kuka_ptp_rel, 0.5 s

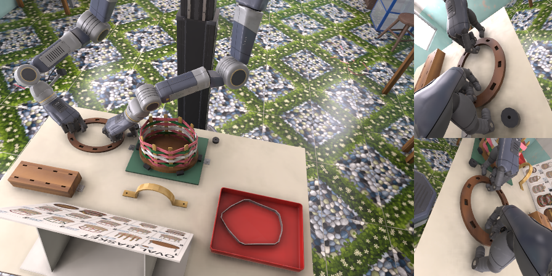R joints 87 32 -72 67 68 -84 -101, 371 -364 -5, 0 1 -100, 33 94 1, 23, tips 16 21 106, 17 73 107, 6 43 74, -10 40 66, -22 40 60. L joints -25 24 -34 62 29 -48 -26, 374 -187 -4, 0 -1 -100, -28 96 -1, 23, tips 16 -20 107, 16 -74 107, 6 -43 74, -10 -40 66, -21 -39 60. Torso joints 660. Base. Camera 977 170 813, -63 -5 -77, -16 98 7

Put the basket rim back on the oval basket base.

R: PTP_REL {A1 -0.10, A2 0.10, A3 0.08, A4 -0.15, A5 0.08, A6 -0.01, A7 -0.06}
R: GRIP(8.1)
R: SET_thumb({thumb_x -0.1, thumb_y 3.4, thumb_z -0.4})
R: SET_index({index_x 1.0, index_y -7.8, index_z -0.2})
L: GRIP(9.4)
L: SET_thumb({thumb_x 0.8, thumb_y -0.4, thumb_z -0.6})
L: SET_index({index_x 2.1, index_y 8.5, index_z -1.0})
